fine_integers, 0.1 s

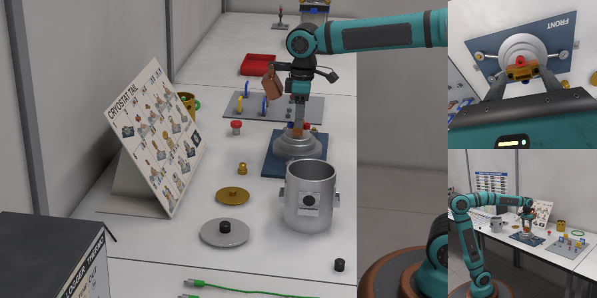R 450 -245 110, 0 1 -100, 35 94 1, 67. Camera 954 1373 827, -16 -89 -44, -98 17 1
45033,-24537,11019,5516,30923,105,6675

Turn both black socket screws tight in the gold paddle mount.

46796,-24976,11005,5571,30894,21,6587
